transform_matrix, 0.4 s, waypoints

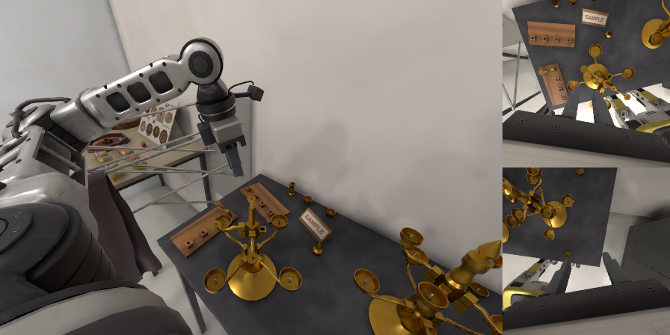R 333 -299 369, 19 7 -98, 34 -94 0, 59. L 348 325 330, 18 -9 -98, -46 -89 0, 24. Base. Head 42 33. Camera 106 60 558, 62 56 -54, 67 -74 0
right matrix: 0.921 0.340 0.188 0.333 0.333 -0.940 0.069 -0.299 0.200 -0.001 -0.980 0.369; gripper: 0.059
left matrix: 0.870 -0.459 0.181 0.348 -0.450 -0.888 -0.092 0.325 0.203 -0.001 -0.979 0.330; gripper: 0.024
base: 0.000 0.000 0.000
head: 0.733 0.573

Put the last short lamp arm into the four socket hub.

right matrix: 0.922 0.340 0.188 0.333 0.333 -0.940 0.069 -0.299 0.200 -0.001 -0.980 0.369
left matrix: 0.558 -0.818 0.138 0.379 -0.794 -0.575 -0.195 0.384 0.239 -0.001 -0.971 0.234; gripper: 0.033
